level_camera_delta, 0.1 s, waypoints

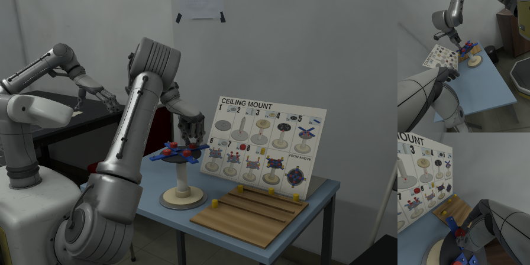R -39 423 1192, 0 100 1, 86 1 -51, 9, tips 16 33 134, 17 67 135, 7 49 68, -11 47 60. L -412 377 1430, 0 100 0, -93 0 38, 104, tips 6 35 118, 25 -136 118, 7 -137 118, -12 -138 114. Base. Camera 611, -1 31 95, 100 5 0

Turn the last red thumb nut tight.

R500500499499544500491t501515495i503485495m500500500r500500500 L500500499500501500500t500500500m500500500r500501501 B500500500
